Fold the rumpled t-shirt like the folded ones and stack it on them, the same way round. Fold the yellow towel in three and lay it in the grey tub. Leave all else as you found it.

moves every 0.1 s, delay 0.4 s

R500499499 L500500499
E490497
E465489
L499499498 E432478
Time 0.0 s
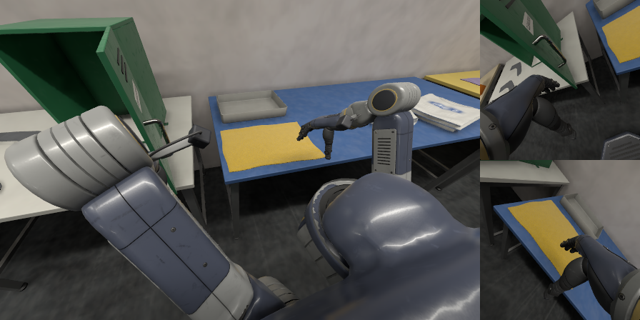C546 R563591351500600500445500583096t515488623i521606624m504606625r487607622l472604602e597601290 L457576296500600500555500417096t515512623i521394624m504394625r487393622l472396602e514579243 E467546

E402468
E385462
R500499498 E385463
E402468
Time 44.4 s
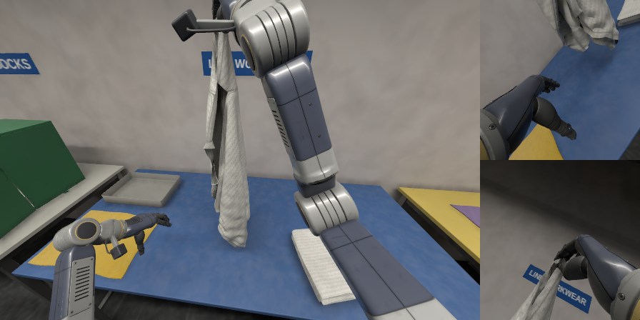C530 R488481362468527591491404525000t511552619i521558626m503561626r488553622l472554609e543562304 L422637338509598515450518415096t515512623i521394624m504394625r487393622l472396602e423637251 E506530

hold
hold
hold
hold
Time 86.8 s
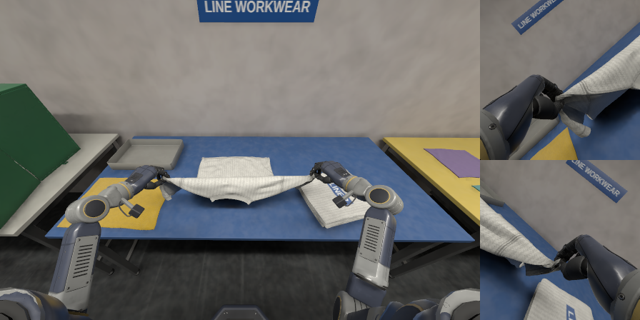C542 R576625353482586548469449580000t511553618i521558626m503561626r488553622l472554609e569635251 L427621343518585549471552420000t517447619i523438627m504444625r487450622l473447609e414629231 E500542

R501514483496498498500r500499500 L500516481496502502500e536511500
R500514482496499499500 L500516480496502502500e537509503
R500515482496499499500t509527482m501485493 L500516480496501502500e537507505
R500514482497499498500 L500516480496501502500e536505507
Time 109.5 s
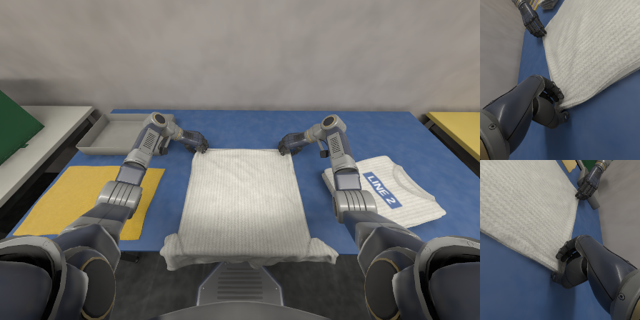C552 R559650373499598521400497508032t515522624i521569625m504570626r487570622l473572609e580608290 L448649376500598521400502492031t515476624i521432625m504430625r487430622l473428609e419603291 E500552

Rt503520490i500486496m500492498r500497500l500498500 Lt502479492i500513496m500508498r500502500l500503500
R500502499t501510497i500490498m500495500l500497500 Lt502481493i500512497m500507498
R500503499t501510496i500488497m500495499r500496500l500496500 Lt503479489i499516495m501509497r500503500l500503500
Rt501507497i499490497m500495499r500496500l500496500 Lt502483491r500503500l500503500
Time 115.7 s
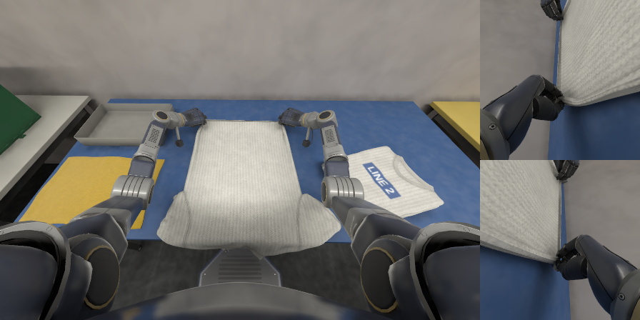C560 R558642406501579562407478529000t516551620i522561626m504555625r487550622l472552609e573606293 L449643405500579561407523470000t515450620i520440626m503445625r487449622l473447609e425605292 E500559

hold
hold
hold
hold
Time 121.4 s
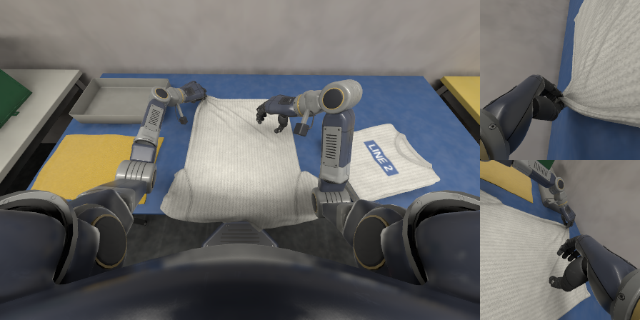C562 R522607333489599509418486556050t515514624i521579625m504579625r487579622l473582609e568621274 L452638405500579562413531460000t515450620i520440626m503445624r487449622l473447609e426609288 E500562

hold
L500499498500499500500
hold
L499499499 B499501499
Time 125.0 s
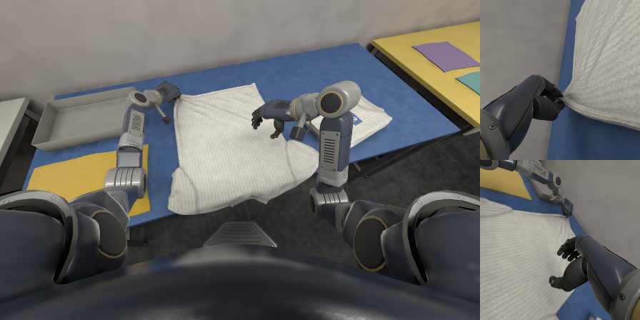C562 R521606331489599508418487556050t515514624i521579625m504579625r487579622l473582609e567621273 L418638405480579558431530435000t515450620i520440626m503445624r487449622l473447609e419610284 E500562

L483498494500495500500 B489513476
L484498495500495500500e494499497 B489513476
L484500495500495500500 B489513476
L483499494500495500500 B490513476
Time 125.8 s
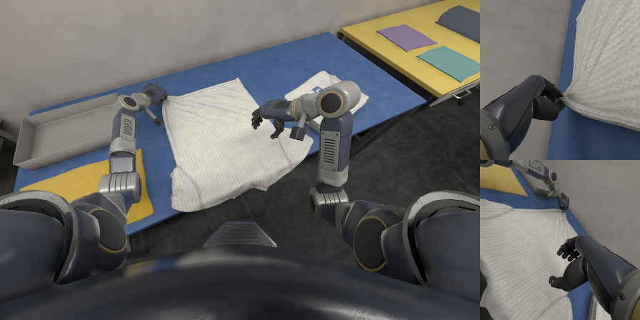C562 R521606331489599508418487556050t515514624i521579625m504579625r487579622l473582609e568621275 L402638401471579554442531425000t515450620i520440626m503445624r487449622l473447609e416611280 E500562

L484499492500495500500 B490513477
L486500493500496500500 B490513477
L486499493500496500500 B490512477
L486498492500495500500 B490512478
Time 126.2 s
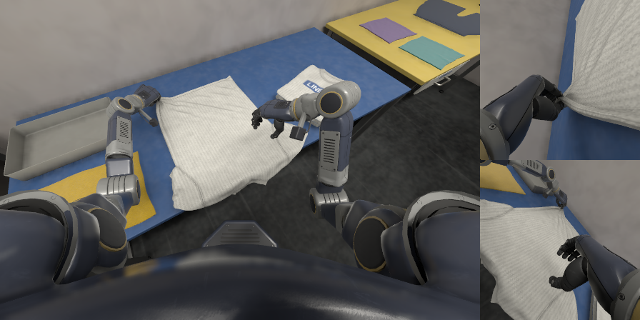C562 R521606331489599508418487556050t515514624i521579625m504579625r487579622l473582609e568621274 L395638398468579552447531421000t515450620i520440626m503446624r487449622l473447609e415611278 E500562

L486499492500495500500 B490512478
L487499492500496500500 B490512478
L487499492500496500500 B491511479
L487499492500496500500 B491511480
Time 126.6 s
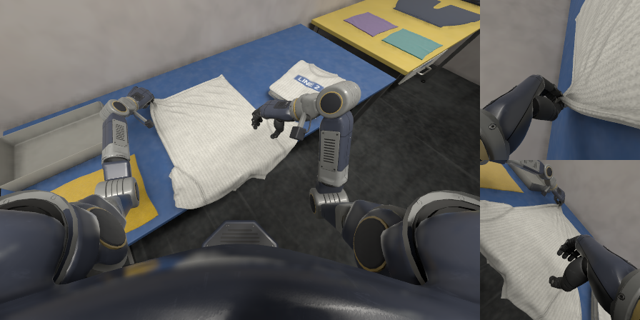C562 R521606331489599508418487556050t515514624i521579625m504579625r487579622l473582609e568621273 L388638395464579550452530418000t515450620i520440626m503446624r487449622l473447609e415612276 E500562

L489499493500496501500 B491511480
L489499492501496501500 B491511481
L489498492501496500500 B492510482
L489499492500496500500 B492509482
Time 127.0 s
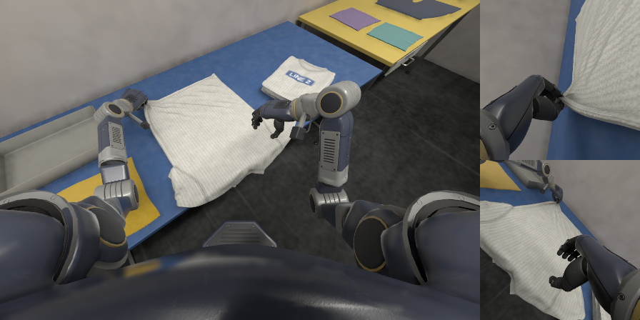C562 R521606331489599508418487556050t515514624i521579625m504579625r487579622l473582609e568621274 L382638392461579547458530414000t515450620i520440626m503446624r487449622l473447609e414613274 E500562

L491499493500497500500 B492509483
L492499493500497500500 B493509484
L491499492500497500500 B493509484
L492499493500497500500 B493508485
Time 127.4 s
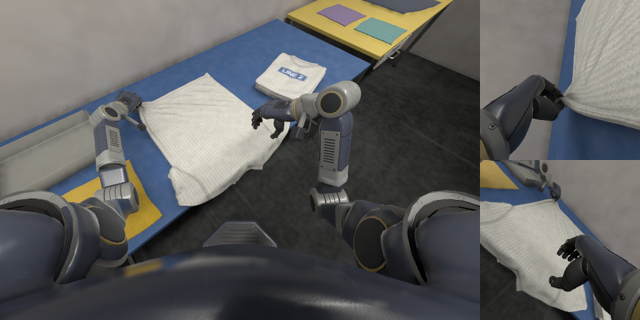C562 R521606331489599508418487556050t515514624i521579625m504579625r487579622l473582609e568621274 L376638389458579545463531412000t515450620i520440626m503446624r487449622l473447609e415614272 E500562

L492499493500497500500 B494507486
L493499493500497500500 B495507487
L495499494500497500500 B495507488
L495499495 B495506489
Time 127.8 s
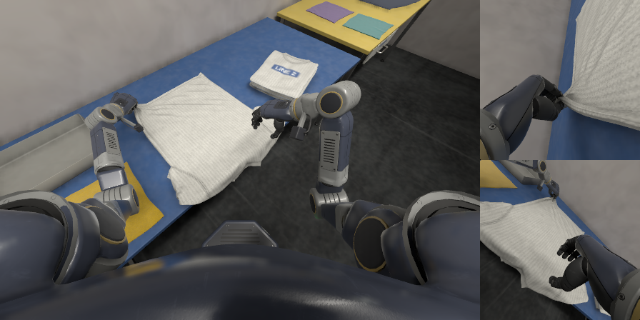C562 R521606331489599508418487556050t515514624i521579625m504579625r487579622l473582609e568621274 L372638386456579543467531411000t515450620i520440626m503446624r487449622l473447609e414615270 E500562

L494499495500498500500 B495505490
L495498495 B495505491
L497498495500498501500 B496505491
L497499495 B497504492
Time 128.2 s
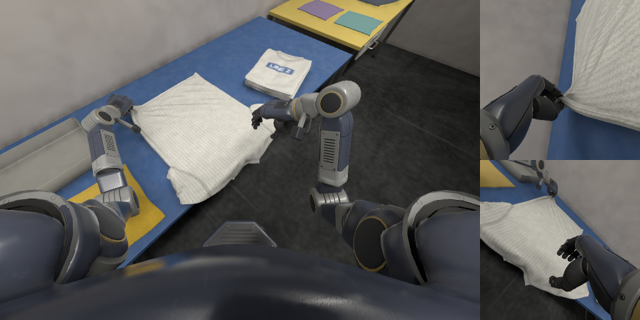C562 R521606331489599508418487556050t515514624i521579625m504579625r487579622l473582609e568621275 L369638383454579541471531409000t515450620i520440626m503446624r487449622l473447609e415615269 E500562

L497500497500499500500 B497503494
L498499498 B498503495
L499498497500499500500 B498503496
L499498497 B499502497
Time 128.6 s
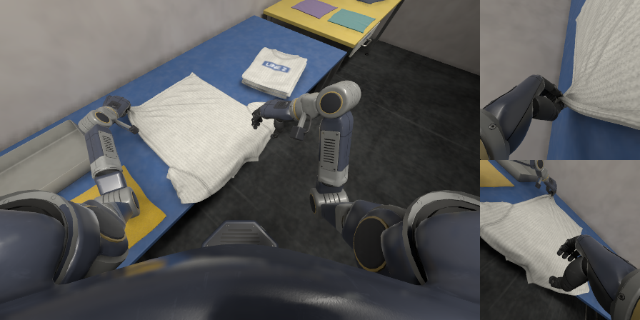C562 R521606331489599508418487556050t515514624i521579625m504579625r487579622l473582609e568621275 L366638381453579540474530408000t515450620i520440626m503446624r487449622l473447609e415616269 E500562

L499499498 B499501498
hold
hold
hold
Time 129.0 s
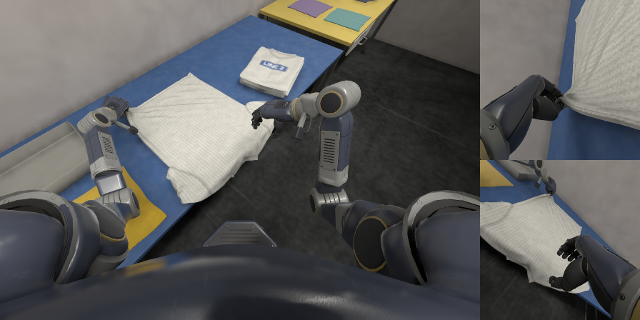C562 R521606331489599508418487556050t515514624i521579625m504579625r487579622l473582609e568621275 L365638380453579539475530408000t515450620i520440626m503446624r487449622l473447609e415616268 E500562

hold
hold
hold
R487503491500496499500
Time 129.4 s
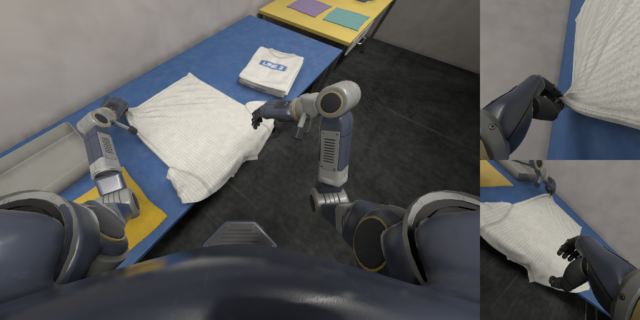C562 R521606331489599508418487556050t515514624i521579625m504579625r487579622l473582609e568621275 L365638380453579539475530408000t515450620i520440626m503446624r487449622l473447609e415616268 E500562

R473506483499493498500
R468506481499492498500
R468506481500492498500
R469507481500492498500
R469507481499491499500
R469506481499491499500
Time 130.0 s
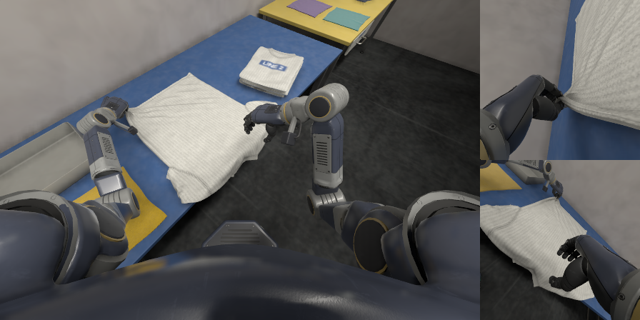C562 R510609325491599506413490547050t515514624i521579625m504579625r487579622l473582609e565622275 L365638380453579539475530408000t515450620i520440626m503446624r487449622l473447609e415616268 E500562

R469506481499492498500
R469506481499492498500
R469507481500492499500
R469507481500492499500
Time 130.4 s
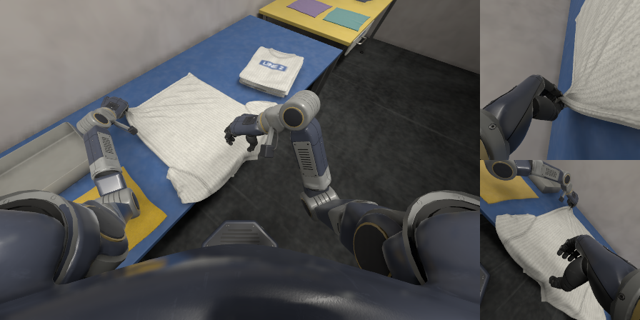C562 R498612317493600504407492537050t515514624i521579625m504579625r487579622l473582609e561622275 L365638380453579539475530408000t515450620i520440626m503446624r487449622l473447609e415616268 E500562

R469506481499491498500
R469506481499491498500
R470506481499492499500
R469506481500492499500
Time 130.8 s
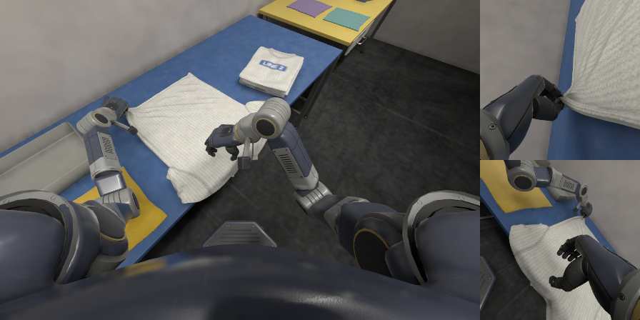C562 R483615309496600502403496525050t515514624i521579625m504579625r487579622l473582609e556621278 L365638380453579539475530408000t515450620i520440626m503446624r487449622l473447609e415616268 E500562

R470507481500492499500
R473512483500492499500
R477516486500492500500
R479518487500493501500
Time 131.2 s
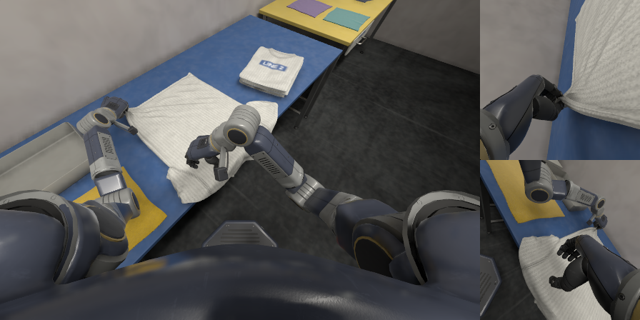C562 R469618301499600501401499512050t515514624i521579625m504579625r487579622l473582609e550618282 L365638380453579539475530408000t515450620i520440626m503446624r487449622l473447609e415616268 E500562

R479518486500493501500
R479518487500493501500
R480516488500493500500
R488510492
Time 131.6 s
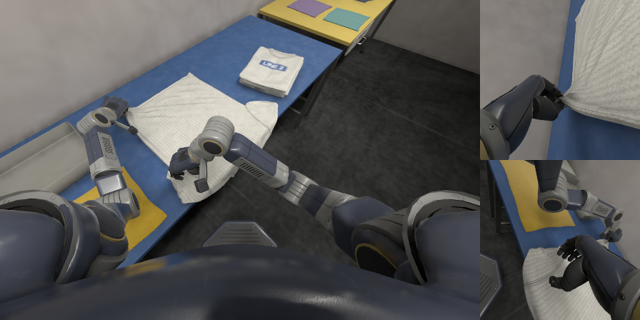C562 R457626294500600500400500499050t515514624i521579625m504579625r487579622l473582609e545617283 L365638380453579539475530408000t515450620i520440626m503446624r487449622l473447609e415616268 E500562

R497502497500499501500
R502499499
R502499499
hold
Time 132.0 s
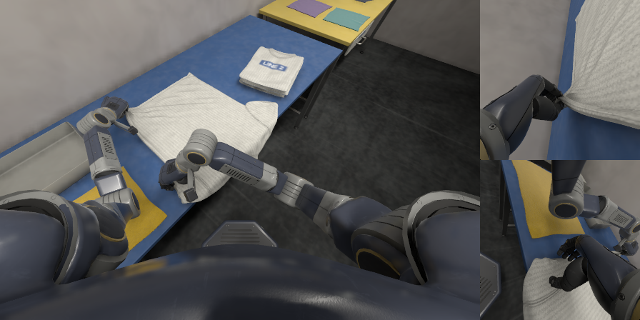C562 R450632290501600500400501491050t515514624i521579625m504579625r487579622l473582609e542617282 L365638380453579539475530408000t515450620i520440626m503446624r487449622l473447609e415616268 E500562

hold
hold
hold
hold
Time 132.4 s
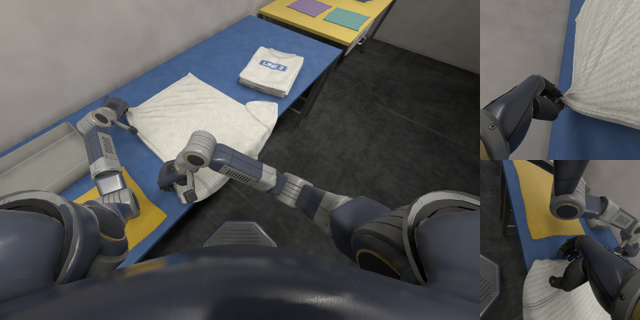C562 R450632290500600500400500491050t515514624i521579625m504579625r487579622l473582609e542617282 L365638380453579539475530408000t515450620i520440626m503446624r487449622l473447609e415616268 E500562

R501506497500495500500
R501513494500490500500
R501515493500489500500
R501514493500489500500
R501514493500488500500
R501514494500489500500
R501511496500494500500
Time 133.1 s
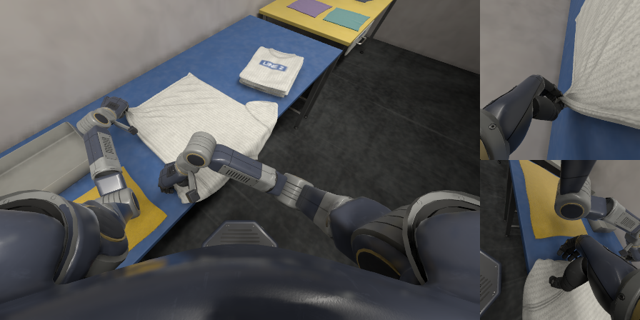C562 R450636288500600500402500479050t515514624i521579625m504579625r487579622l473582609e542618281 L365638380453579539475530408000t515450620i520440626m503446624r487449622l473447609e415616268 E500562

R501508498
R501507499
R501507499
hold
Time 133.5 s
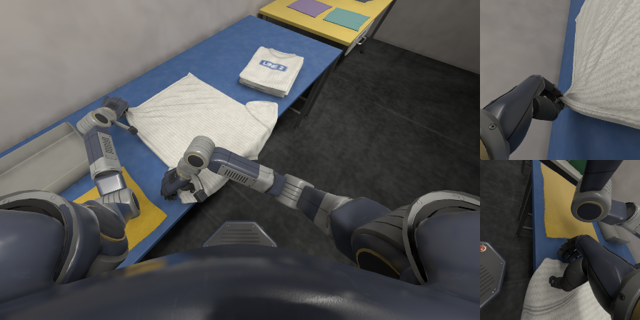C562 R450642286500600500406500465050t515514624i521579625m504579625r487579622l473582609e543618281 L365638380453579539475530408000t515450620i520440626m503446624r487449622l473447609e415616268 E500562

hold
hold
Rt501500500
R501500499
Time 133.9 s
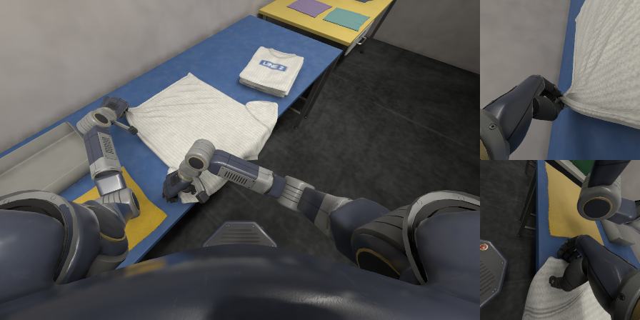C562 R450645286500600500406500465050t514514624i521579625m504579625r487579622l473582609e543619280 L365638380453579539475530408000t515450620i520440626m503446624r487449622l473447609e415616268 E500562

R501501499
R501502499
hold
R501501499
R501502499
hold
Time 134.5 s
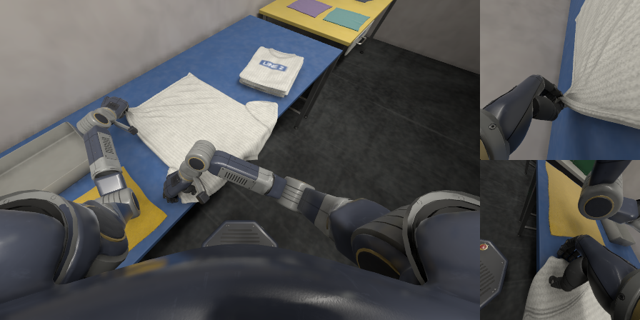C562 R450646286500600500406500465050t515514624i521579625m504579625r487579622l473582609e543619280 L365638380453579539475530408000t515450620i520440626m503446624r487449622l473447609e415616268 E500562

hold
R501502499
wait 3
Rt500505500i500498500m500499500r500494500l500494500
R502502500t501519497i500491499m500495499
R503502500t500505500i500495500m500495500l500496500
R503502499t500499500i500500501m500498500r500498500l500498500
R503501499t501512498i500493499m500495499r500496500l499495500
R504502500t503530491i499482496m501491498r500496500
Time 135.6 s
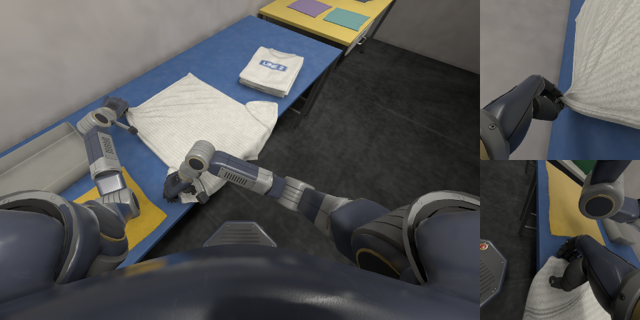C562 R450646286501600500406501465038t515523623i521574625m504576625r487574622l473577609e543619280 L365638380453579539475530408000t515450620i520440626m503446624r487449622l473447609e415616269 E500562

Rt505541482i499476492m501487496r500496500l500496500
R503501500t505533484i499480494m500488497r500495500l500495500
R503501500t504522488i500483494m500490497r500493500l500494500
R503501500m500492498l500494500
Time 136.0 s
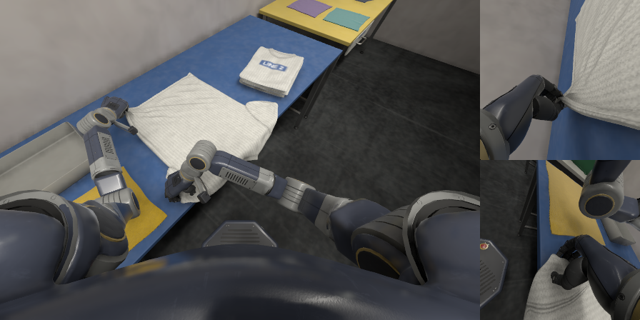C562 R451646286501600500406501465010t516541619i520562623m504569624r487570622l472572609e544619279 L365638380453579539475530408000t515450620i520440626m503446624r487449622l473447609e415616268 E500562

R503501500t504522488i500480493m501491498r500495500l500495500
R503502500t504523487i499479493m500490498r500496500l500496500
R503502499t503524487r500496500l500497500
R504503499t503525485i498477491m500489496r500496500l500497500
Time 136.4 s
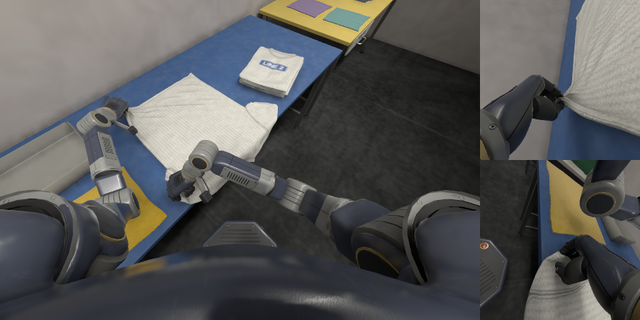C562 R452646287500600500406500465003t517546618i521563624m504564623r487564622l472566609e545620279 L365638380453579539475530408000t515450620i520440626m503446624r487449622l473447609e415616268 E500562

R504503500t504526485i498476491m501488496r500496499l500497500
R504503500
R504503501l500498500
R503503501t504528484i501475490m501488496r500498500l500498500
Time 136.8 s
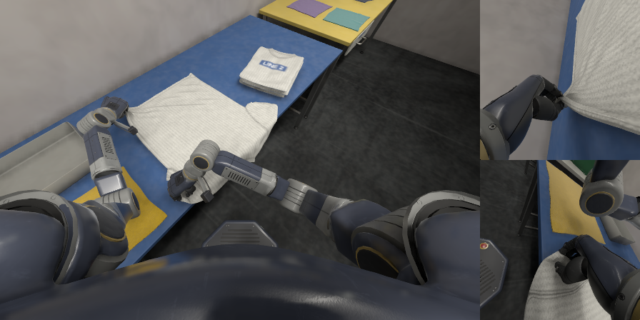C562 R452646287500600500406499465002t517546619i521563625m503563624r487560622l472562609e546620278 L365638380453579539475530408000t515450620i520440626m503446624r487449622l473447609e415616269 E500562

Ri501474489m501488495
Rt504529483r500498500l500498500
Rm500486494r500497500
R501502499t505529482i500474489
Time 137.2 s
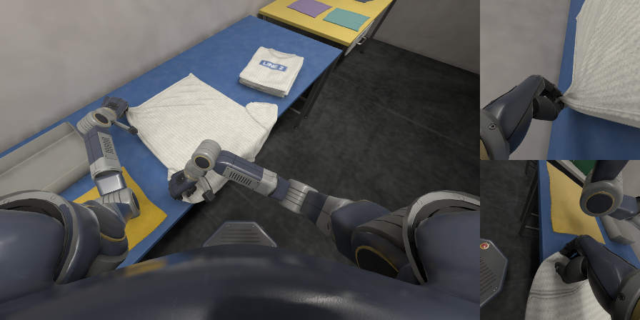C562 R453646287500600499406499465002t517546620i521562625m504562625r487558621l472559610e546620278 L365638380453579539475530408000t515450620i520440626m503446624r487449622l473447609e415616269 E500562

R501502500
hold
Rl500499500
Rt506530482
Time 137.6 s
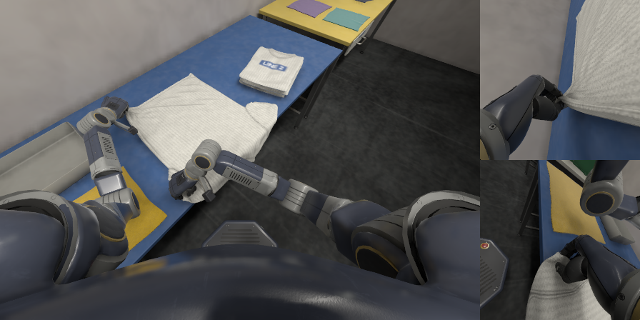C562 R453646287500600500406500465001t514546620i518562625m503561625r487556622l472557610e546620278 L365638380453579539475530408000t515450620i520440626m503446624r487449622l473447609e415616269 E500562

hold
Ri500473489m501486494
R503498501 L501498500
R505491503 L503497501
R505484505t505531481i498472488m502485494r500498500l500499500 L504495502
R506481505 L504494502
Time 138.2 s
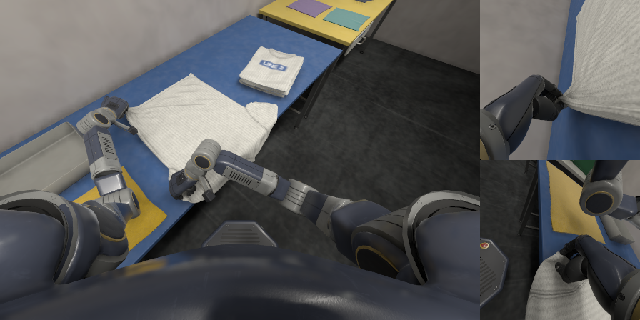C562 R453646287500600500406500465001t515546620i520562626m503561625r487555622l472557610e546620278 L365638380453579539475530408000t515450620i520440626m503446624r487449622l473447609e415616268 E500562

R506481505501499500500l500498500 L504494502
R506481506t504533480m500485493r501498499 L504495502
R508483508t504533480 L504495503
R510487510499500501500r500498499 L506495505500499501500
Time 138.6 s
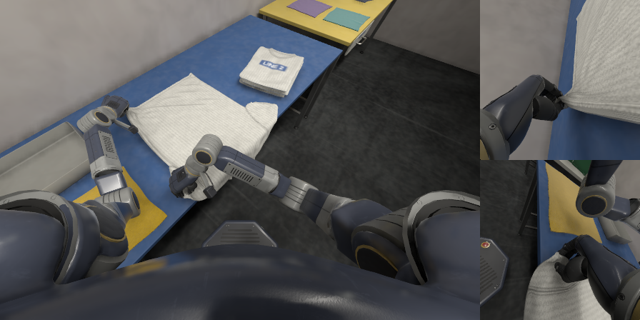C562 R455640289500600500406500465001t517545621i523561626m504561626r487555622l472556610e546619280 L366637381453579539475530408000t515450620i520440626m503446624r487449622l473447609e415616269 E500562

R512490512499499501500i496472487 L508496506499499502500
R513491513499499501500i496471487m502484493r500498500l500499500 L508495507498500502500
R513491514499499501500 L508495507498500502500
R513491513 L508496507498500502500
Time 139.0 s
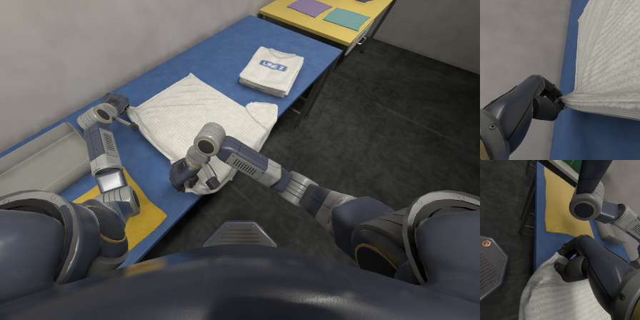C562 R459633294499600500407499464001t517545621i523562626m503561626r487553622l472555610e546617283 L368635384452579538475530408000t515450620i520440626m503446624r487449622l473447609e415615271 E500562

R513491513499499500500t505533479 L507496506498500502500
R512490513499499501500 L508495507498500502500
R512490514499499501500 L508495507498500502500
R513491513499499501500 L508495507498500502500
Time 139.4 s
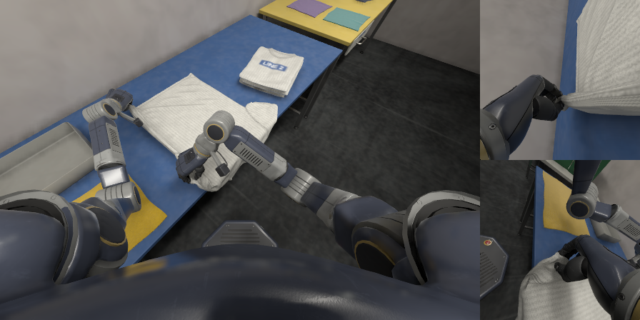C562 R464630300498600499407498463001t516545621i521562627m504560626r487552622l472554610e548616285 L371633387450579536475526407000t515450620i520440626m503446624r487449622l473447609e416614274 E500562

R513494513499499501500 L508497506498500502500
R513498513499499501500 L508499506498501502500
R512502513 L508501507498501502500
R512503513499500501500 L507501507497501502500
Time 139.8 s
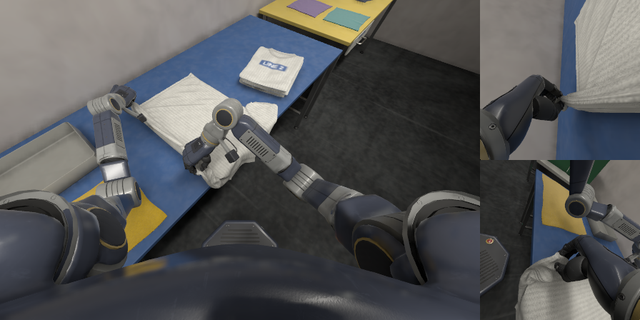C562 R469625306497600497408496462001t516545621i521562627m504560626r487552622l472554610e550614288 L374632390447578533474522406000t515450620i520440626m503446624r487449622l473447609e416612277 E500562

R512503513498499501500 L508501507497501502500
R513503513498499501500 L508501507498500502500
R513503513499499501500 L507501507498500502500
R513502512499499501500 L508501507498501502500
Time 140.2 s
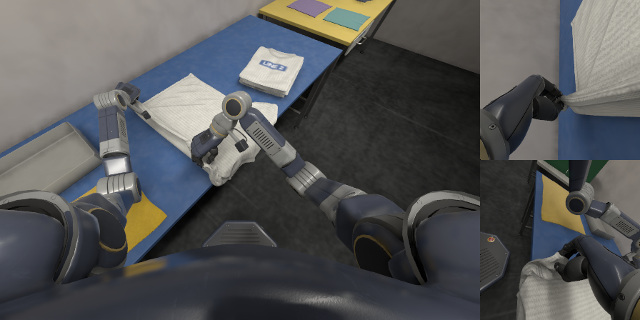C562 R474626312495600495408494461001t516545621i521562627m504560626r487552622l472554610e552614289 L377632393446578531472518406000t515450620i520440626m503446624r487449622l473447609e416610280 E500562

R513502513499499501500 L508500506498501502500
R512503513499499502500 L508501506497501502500
R511505512 L506502506497501502500
R510508510499499501500 L505503505498501502500
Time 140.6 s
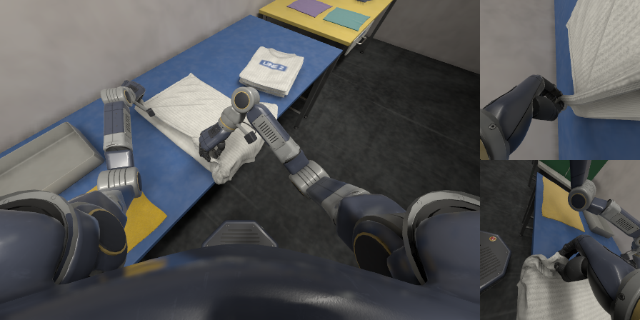C562 R479627318494600492409491459001t516545621i521562627m504560626r487552622l472554610e554613290 L379633397444577528471513405000t515450620i520440626m503445624r487449622l473447609e417608284 E500562

R509510509499499501500 L505505504498501502500
R509510509499499501500 L505505504498501502500
R510510509499499501500 L505504504498501501500
R510510509499499501500 L506505504498502501500
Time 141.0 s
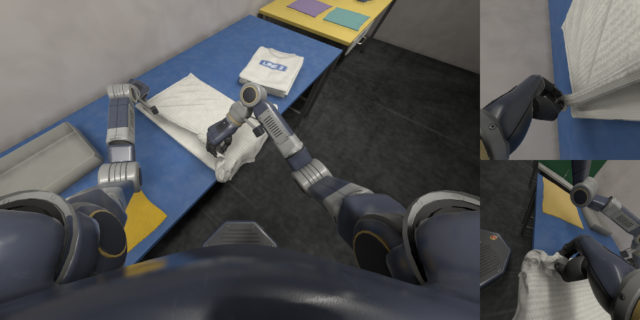C562 R483630324492599490410489458001t516545621i521562627m504560626r487552622l472554610e556612291 L382635400442577526469509405000t515450620i520440626m503445624r487449622l473447609e418605287 E500562

R509511508499499502500 L505505503498502502500
R509511508 L505505503498501502500
R507508506500499501500 L504503503
R504503503
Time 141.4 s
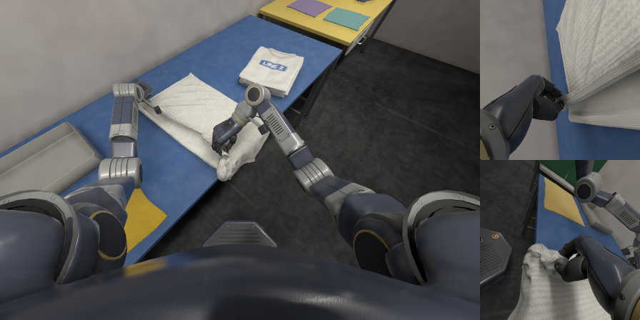C562 R487635328491599488411486457001t516546621i521562627m504560627r487552622l472554610e557612291 L384638402441577524467505406000t515450620i520440626m503445624r487449622l473447609e419603290 E500562

hold
hold
L501499498
hold
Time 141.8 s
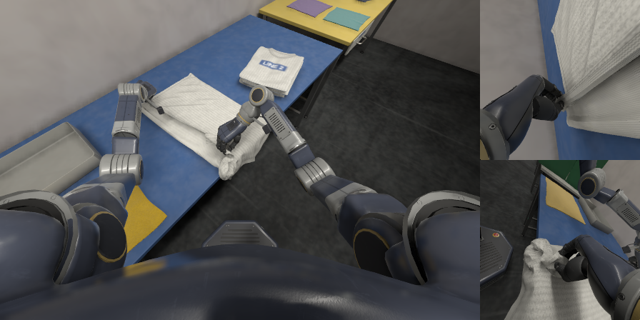C562 R489638331489599487412484456001t516546621i521562627m504560627r487552622l472554610e557611291 L385640403440576524466502406000t515450620i520440626m503445624r487449622l473447609e419602291 E500562

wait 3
R502499501497500502500 L501499499499501501500
R504500504494499505500 L501499499498501502500
R506500505493499506500 L501500499497501502500
R506500505494500506500 L501500499497501502500
